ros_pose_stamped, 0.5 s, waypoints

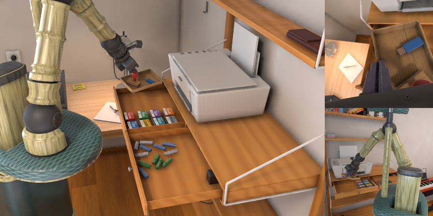R 43 524 1160, 4 60 -80, 91 -35 -22, 3. Camera 885 -618 1798, -45 74 -50, 85 52 0
pose: {position: {x: 0.0432, y: 0.5235, z: 1.1596}, orientation: {x: -0.800, y: -0.509, z: -0.187, w: 0.255}}
gripper: {position: 0.0031}

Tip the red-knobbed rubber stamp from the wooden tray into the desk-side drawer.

pose: {position: {x: -0.0052, y: 0.5732, z: 1.1293}, orientation: {x: -0.806, y: -0.453, z: -0.105, w: 0.365}}
gripper: {position: 0.0000}
